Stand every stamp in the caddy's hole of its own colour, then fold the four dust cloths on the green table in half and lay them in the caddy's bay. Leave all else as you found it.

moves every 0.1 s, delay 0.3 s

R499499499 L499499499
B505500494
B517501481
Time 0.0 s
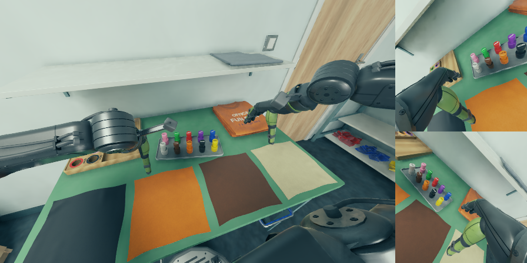C541 R551573338501600500461501592096t515488623i521606624m504606625r487607622l472604602e614512263 L454587320500600500539500408096t515512623i521394624m504394625r487393622l472396602e392544269 E478541

B531502465
B541503454
B543502452
B537502458
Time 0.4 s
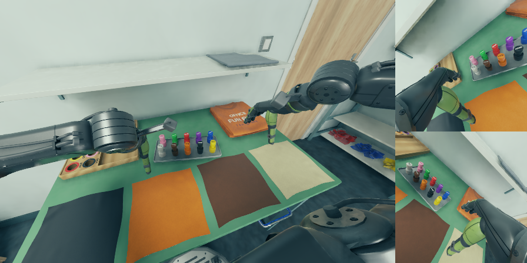C540 R551572339500600500461500592096t515488623i521606624m504606625r487607622l472604602e613512265 L454586321499600500539501408096t515512623i521394624m504394625r487393622l472396602e391544272 E478541

B524501472
B509501488
hold
hold
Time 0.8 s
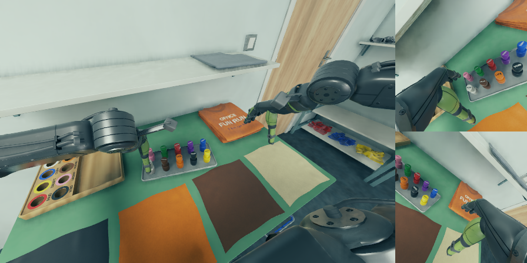C541 R551573338501600499461501592096t515488623i521606624m504606625r487607622l472604602e615512260 L454588319500600499539499408096t515512623i521394624m504394625r487393622l472396602e394543267 E478541

hold
hold
hold
hold
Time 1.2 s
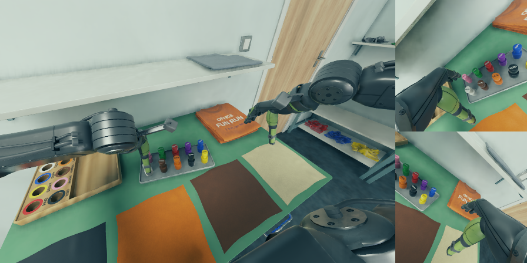C541 R551572338501600500461500592096t515488623i521606624m504606625r487607622l472604602e614513263 L454587320500600500539500408096t515512623i521394624m504394625r487393622l472396602e392543271 E478541

hold
hold
hold
E504500
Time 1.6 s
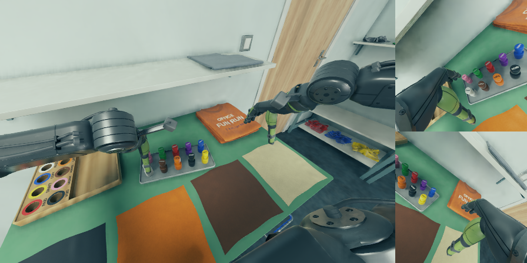C541 R551573338501600499461501592096t515488623i521606624m504606625r487607622l472604602e614512262 L454587320500600500539500408096t515512623i521394624m504394625r487393622l472396602e392544269 E478541

E523501
E554502
E587503
E611504
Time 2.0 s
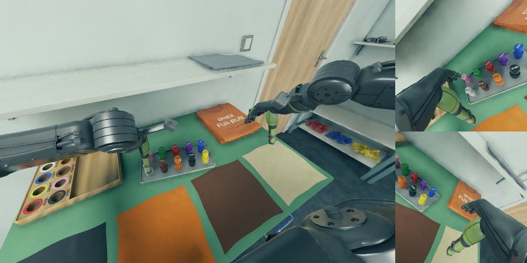C541 R552573338501600500462501592096t515488623i521606624m504606625r487607622l472604602e614512262 L455587320500600500539500408096t515512623i521394624m504394625r487393622l472396602e393544270 E478541

E617504
E605503
E575502
hold
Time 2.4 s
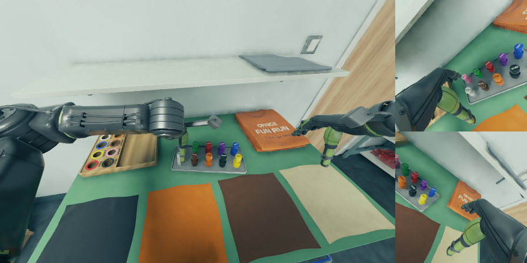C542 R593572306500600499504501600096t515488623i521606624m504606625r487607622l472604602e617512210 L497587331500600500496500400096t515512623i521394624m504394625r487393622l472396602e420543311 E503542

hold
hold
hold
hold
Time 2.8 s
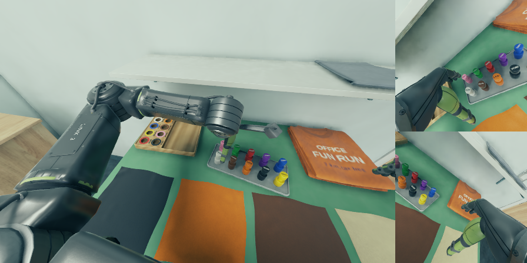C542 R609572279500600499529501596096t515488623i521606624m504606625r487607622l472604602e609512181 L523587328500600500471500404096t515512623i521394624m504394625r487393622l472396602e443543329 E518542

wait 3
Li501500500r500508501l500501501
Li502500500m501500500r500538496l502520507
Li502500500m502500500r502562471l505552498
Lr502551450l507561471
Lr503524453l505539452
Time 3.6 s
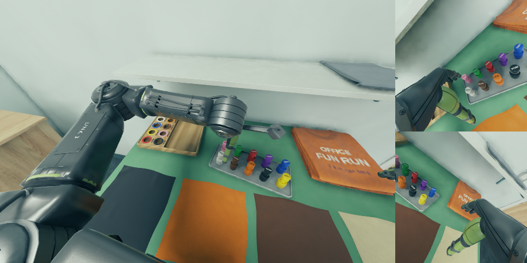C542 R609572279500600499530501595096t515488623i521606624m504606625r487607622l472604602e609512180 L524587328500600500471500404096t515512623i522395624m504394625r487409623l472402605e444543329 E518542

Lr501504475l502512465
Ll500499484
Lr500500498l501500497
L500500501500501500500t500489501i500515501m500512500r500500499l500499497
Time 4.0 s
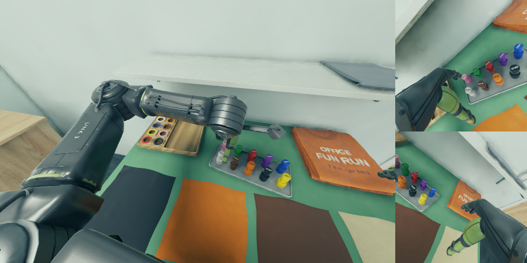C542 R609572279500600499530501595096t515488623i521606624m504606625r487607622l472604602e609512180 L524587328500600500471500404096t515512623i523394624m506394625r490460569l479462565e444543329 E518542

L502502503501503499500t500488501
L505505506502506498500t500487501i501512500m500512500
L508507509503509498500t500488500i501511500m500512500
L510508511504510498500t500488500i500512500m500512500
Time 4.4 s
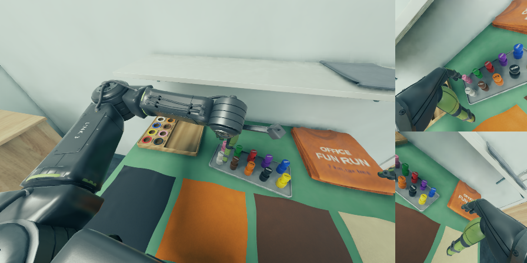C542 R609572279500600499530501595096t515488623i521606624m504606625r487607622l472604602e609512180 L524587328500600500469500405083t515503624i523408626m506403625r490460567l478461560e444544329 E518542

L510508512504510497500t500489500i500511500m500512500
L510509512503510497500t500491500i500505500m500505500
L510509512503511497500t500497500i500502500m500505500
L511508511504511496500t500497500
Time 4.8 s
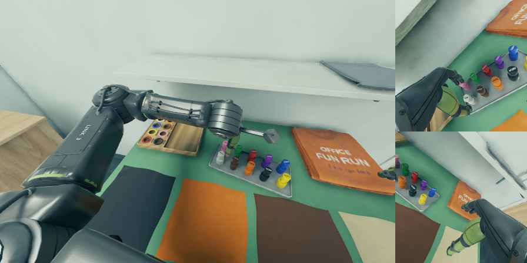C542 R609572279500600499530501595096t515488623i521606624m504606625r487607622l472604602e609512180 L529591333503600505456506411054t515489624i524421625m506418625r490460566l478461560e442547329 E518542

L510508511504510496500i500503500r500500499
L510509511504510497500t501489498i499506499m500506498r500500498l501500498
L510509512504510497500t500499500i500499500m500501500r500499500l501500500
L511508511503511497500i500497500r500500501
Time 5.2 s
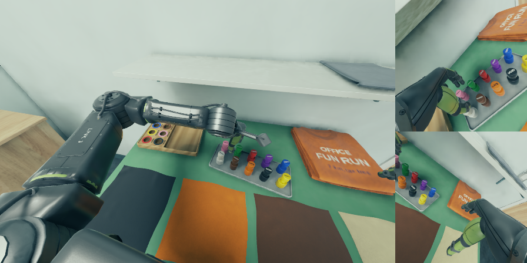C542 R609572279500600499530501595096t515488623i521606624m504606625r487607622l472604602e609512180 L534595338509599509442513419046t515484625i524424626m506423625r490460566l478461560e440552329 E518542

L510508512503511497500r500500501l500500501e496504500
Re501503500 L509508511504510497500e498505500
L508507509503509497500t500501500
L507505508502507497500
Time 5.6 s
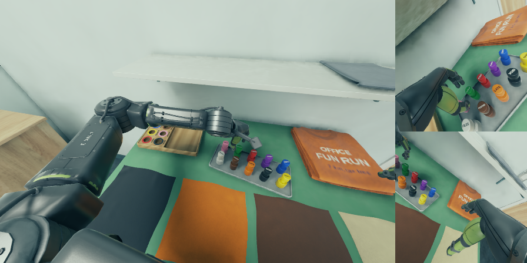C542 R609572279500600499530501595096t515488623i521606624m504606625r487607622l472604602e609512180 L539599344514598512430519431044t515482624i524423625m506424625r490460566l479461560e439554329 E518542

L505504507502505498500
L503502504502503499500
hold
hold
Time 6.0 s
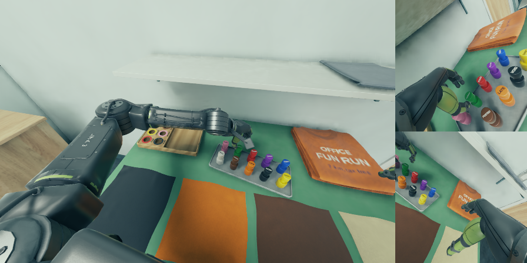C542 R609572279500600499530501595096t515488623i521606624m504606625r487607622l472604602e609512180 L543602348518597514424523440044t515483624i524423625m506424625r490460566l479461560e438557329 E518542

hold
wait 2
L498498499
hold
L498498499
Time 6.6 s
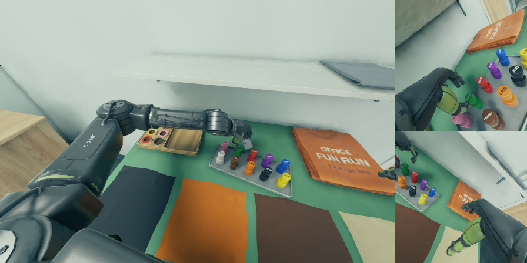C542 R609572279500600499530501595096t515488623i521606624m504606625r487607622l472604602e609512180 L543602348519597515423524441044t515483624i524423625m506424625r490460566l479461560e439558329 E518542

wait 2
L499502500
L499506499
L499510498
L499512498
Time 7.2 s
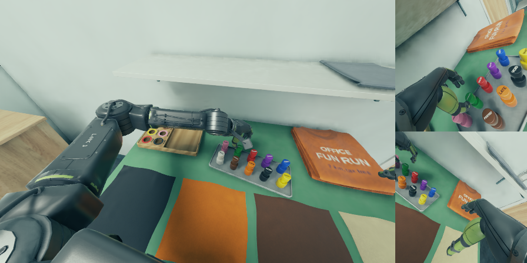C542 R609572279500600499530501595096t515488623i521606624m504606625r487607622l472604602e609512180 L543602348519597515423524441044t515483624i524423625m506424625r490460566l479461560e438558329 E518542

L498513499500501499500
L498512499
L498509499
L499506499
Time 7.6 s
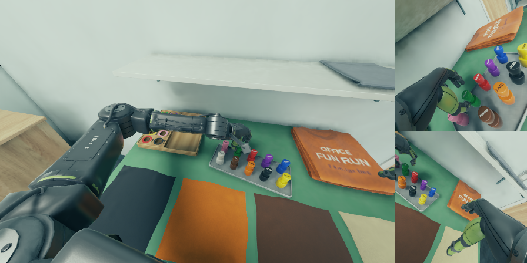C542 R609572279500600499530501595096t515488623i521606624m504606625r487607622l472604602e609512180 L543608347519597515423524441044t515483624i524423625m506424625r490460566l479461560e438561329 E518542

L499503499
hold
L499499500
Lt500495500i500505500m500505500
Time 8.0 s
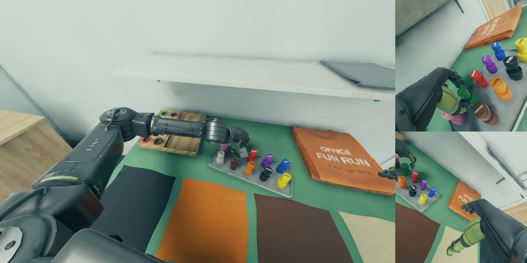C542 R609572279500600499530501595096t515488623i521606624m504606625r487607622l472604602e609512180 L543611347520597515423524441044t515483624i524423625m506424625r490460566l479461560e438564328 E518542

hold
Lt500495500i500505500m500505500
Lt500496500i500505500m500505500
Lt500496500i500505500m500505500
Lt500496500i500505500m500505500
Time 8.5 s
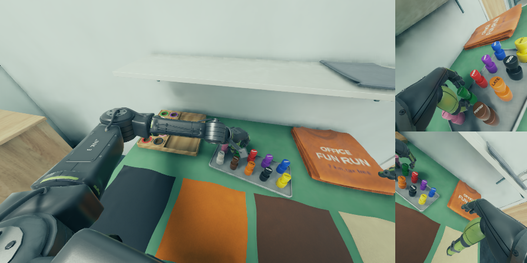C542 R609572279500600499530501595096t515488623i521606624m504606625r487607622l472604602e609512180 L543611347520597515423524441036t515479624i524427625m506428625r490460566l479461560e438564328 E518542

Lt500495500i500505500m500505500
Lt500495500i500505500m500505500
Lt499500500i500505500m500501500
Lt500497499i500501500m500502499
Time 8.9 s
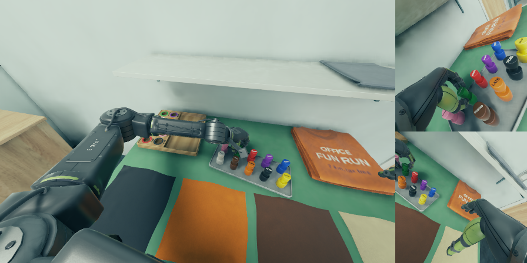C542 R609572279500600499530501595096t515488623i521606624m504606625r487607622l472604602e609512180 L543611347520597515423525441025t515474625i524434625m506434625r490460566l479461560e438564328 E518542

Lt501490498i499502499m500504498r500500498l500500499
Lt502485496i499504498m500506497r500500497l500500497
Li499505498r500500497l501500497
Lt501487496i499507498m500507497r500500497
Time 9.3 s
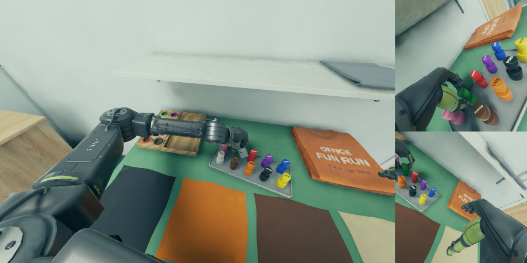C542 R609572279500600499530501595096t515488623i521606624m504606625r487607622l472604602e609512180 L543611347520597515423525441023t515474625i524436626m506436626r490460566l479461560e438564328 E518542

Lm500507498r500500497l501499498
Lr500500497l500500498
Lt500486496r500500497l500500498
L499498499r500500497l500500498
L499494499t500485496l500499498
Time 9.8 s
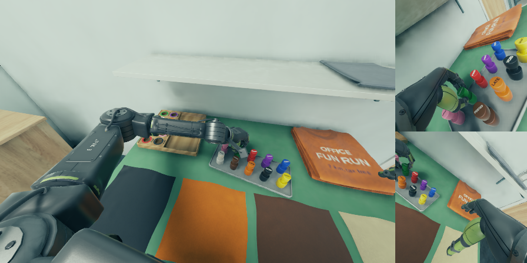C542 R609572279500600499530501595096t515488623i521606624m504606625r487607622l472604602e609512180 L543611347520597515423524441020t516472624i523436625m506437625r490460562l479460556e438564328 E518542

L499489500t501485496m500507497r500499498l500499498
L499486503500499500500e501489501
L500485507500498500500e502488501
L502486515500497500500r499499499l500499499e504492501
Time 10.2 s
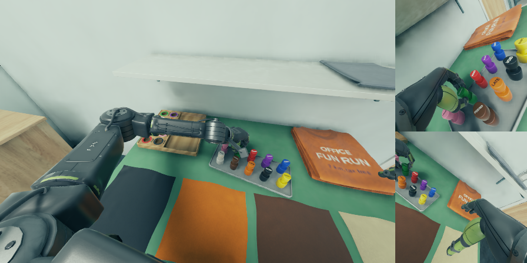C542 R609572279500600499530501595096t515488623i521606624m504606625r487607622l472604602e609512180 L543610347520597515423525441020t515472624i523436625m506437625r491460558l479460553e438563328 E518542

L504490524501495499500e507496501
L505494530501494499500e509498501
L504495532501493498500r500498499e509499501
L496496531501493498500e505498501
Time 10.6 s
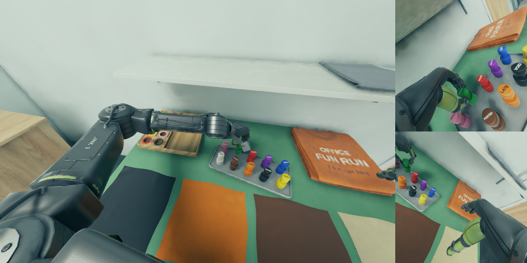C542 R609573279500600499530501595096t515488623i521606624m504606625r487607622l472604602e609512180 L544605352519597515425525438020t515472624i523437625m506437625r490459557l478459552e440560329 E518542

L487497527502494499500
L477497524502494500500
L471499520501493499500
L468500519500493499500
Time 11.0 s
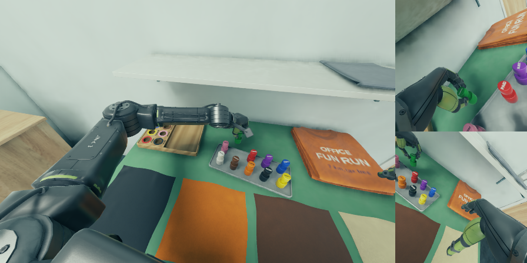C542 R609572279500600499530501595096t515488623i521606624m504606625r487607622l472604602e609512180 L544603366519596519432527432020t515472624i523437625m506437625r490457556l478458551e441558329 E518542

L468500519500494500500
L469498519501494500500
L468498519501494500500e481497496
L468499519500494500500e480496495
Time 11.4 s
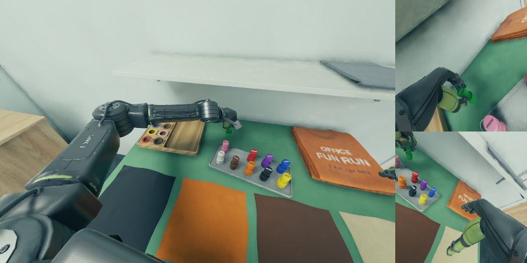C542 R609572279500600499530501595096t515488623i521606624m504606625r487607622l472604602e609512180 L532603375518596521439528426020t515472624i523437625m506437625r490457556l478458551e432559328 E518542

L468499520500494500500e482497495
L468500520500494500500e484500495
L469499519500494499500e484498495
L469499519500494499500
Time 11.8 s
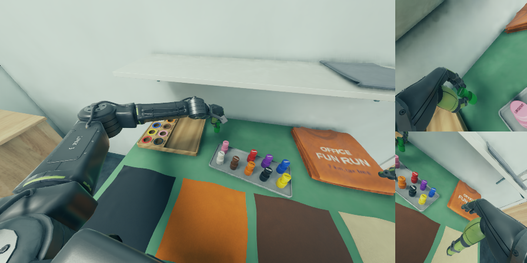C542 R610572279500600499530501595096t515488623i521606624m504606625r487607622l472604602e609512180 L518603384516596523446528421020t515472624i523437625m506437625r490457556l478458551e424558326 E518542

L468499519500494500500
L468498518500494501500
L467500518500494501500
L468500518500494500500
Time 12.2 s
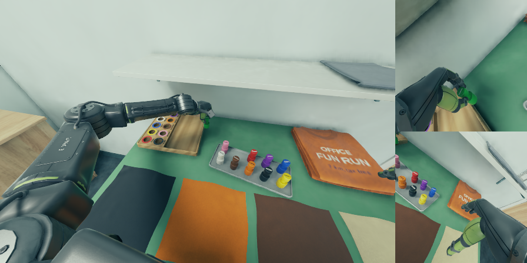C542 R609572279500600499530501595096t515488623i521606624m504606625r487607622l472604602e609512180 L506603391515596524453529416020t515472624i523437625m506437625r490457556l478458551e419557324 E518542

L468499518499494500500
L468499518499495500500e490496495
L468499518500495500500e493496497
L468499518500494500500
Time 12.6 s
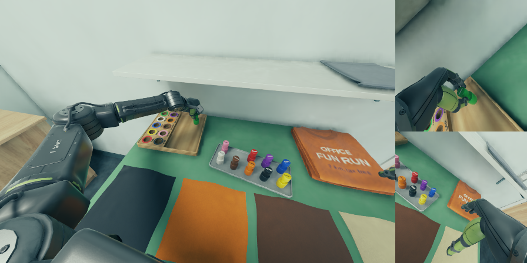C542 R610572279500600499530501595096t515488623i521606624m504606625r487607622l472604602e609512180 L492603399512596525460528413020t515472624i523437625m506437625r490457556l478458551e414558322 E518542

L468500518499494500500
L468499518500494501500
L467498518500494501500
L468499518499494500500
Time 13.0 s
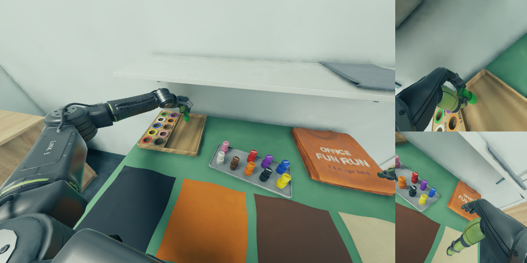C542 R610572279500600499530501595096t515488623i521606624m504606625r487607622l472604602e609512180 L478604407509596525468527409020t515472624i523437625m506437625r490457556l478458551e411558320 E518542

L468499518499494500500
L469499518500495500500
L470499517500495500500e503497503
L473499515500495501500
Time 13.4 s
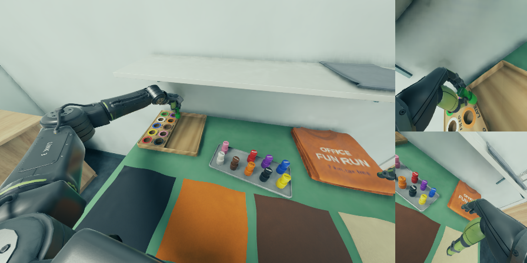C542 R610573279500600499530501595096t515488623i521606624m504606625r487607622l472604602e609512180 L462604416506597524477525406020t515472624i523437625m506437625r490457556l478458551e410558319 E518542

L476498513500496501500
L480499511500496500500
L484499509500497500500
L488499507500498500500
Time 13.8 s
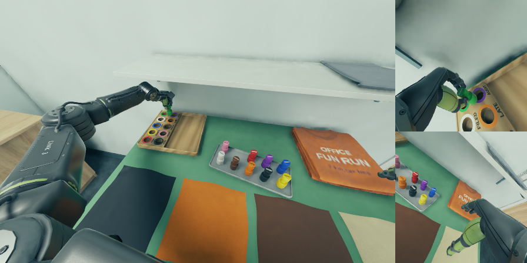C542 R610572279500600499530501595096t515488623i521606624m504606625r487607622l472604602e609512180 L450604423504597524484524404020t515472624i523437625m506437625r490457556l478458551e411557320 E518542

L491499504500498500500
L495499501
L498498500
hold
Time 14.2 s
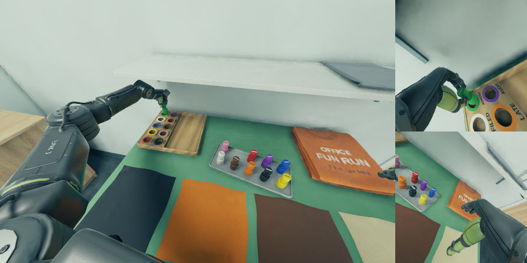C542 R610572279500600499530501595096t515488623i521606624m504606625r487607622l472604602e609512180 L443604427504597523487524404020t515472624i523437625m506437625r490457556l478458551e413558321 E518542

hold
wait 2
L501498499
hold
L501498499
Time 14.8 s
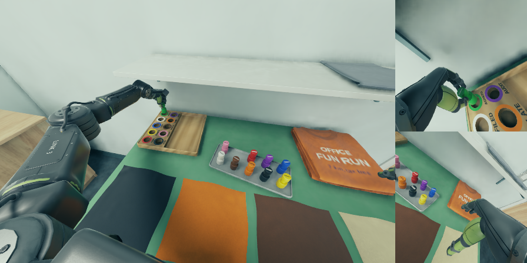C542 R610572279500600499530501595096t515488623i521606624m504606625r487607622l472604602e609512180 L442604427503597524488524404020t515472624i523437625m506437625r490457556l478458551e413558321 E518542

hold
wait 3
L499500498499500501500
L499501498497500501500
L499501498497500500500
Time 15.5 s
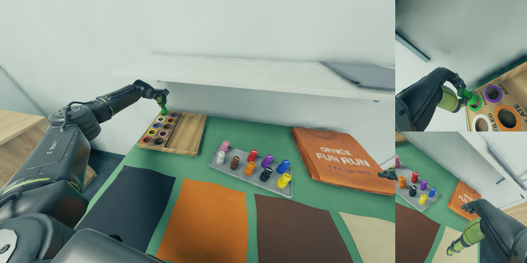C542 R610572279500600499530501595096t515488623i521606624m504606625r487607622l472604602e609512180 L443604428503597524488524404020t515472624i523437625m506437625r490457556l478458551e413558321 E518542

L499500499
L499501499
L500501499
L500502499
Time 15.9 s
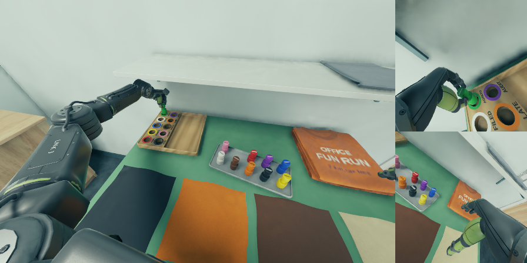C542 R610572279500600499530501595096t515488623i521606624m504606625r487607622l472604602e609512180 L442605427503598520488520403020t515472624i523437625m506437625r490457556l478458551e414558322 E518542

L500502499
L499502499
L499502499
L499503499
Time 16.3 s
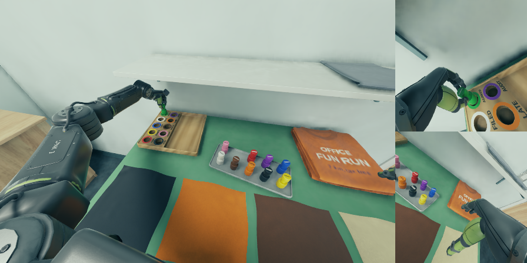C542 R610572279500600499530501595096t515488623i521606624m504606625r487607622l472604602e609512180 L442606427503598520488520403020t515472624i523437625m506437625r490457556l478458551e414558322 E518542

L500504499
L500505499
L500505499
L500504499
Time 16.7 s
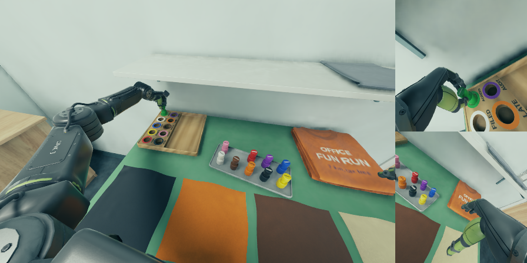C542 R610572279500600499530501595096t515488623i521606624m504606625r487607622l472604602e609512180 L442608427503598520488520403020t515472624i523437625m506437625r490457556l478458551e414559322 E518542

L500503499
hold
L499501499
hold
